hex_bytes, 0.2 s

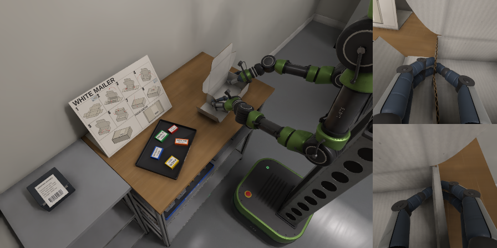R 264 901 1030, -57 67 47, 63 -1 78, 12, tips 0 -12 145, 12 16 147, -12 16 147. L 158 890 839, -68 49 55, 63 0 78, 0, tips 0 7 144, 12 -7 147, -12 -7 146. Base. Camera 929, 1 79 61, 100 -1 0

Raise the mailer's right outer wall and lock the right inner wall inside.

7DC80782181581882BFFF80081C7F2800800800800800800800800800800800800FFF800800800800800800800800800800800800
